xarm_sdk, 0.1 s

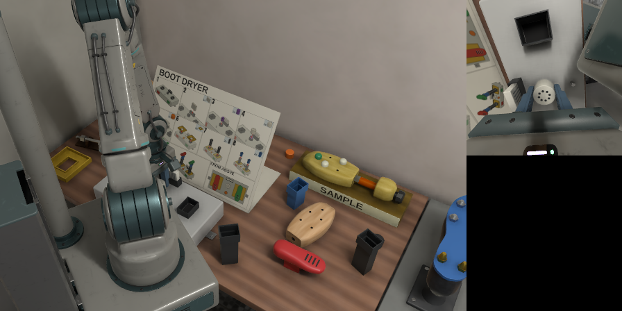R 195 282 81, 1 1 -100, -93 -36 -1, 40. Base. Camera -78 -620 1059, 36 64 -68, 87 -49 1
arm.set_servo_cartesian([194.8, 281.6, 81.4, -179.6, 0.2, -69.1])
arm.set_gripper_position(307)
base.move(0.0, 0.0, 0.0)

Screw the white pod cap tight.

arm.set_servo_cartesian([194.6, 282.8, 81.3, -179.6, 0.2, -84.3])
arm.set_gripper_position(277)
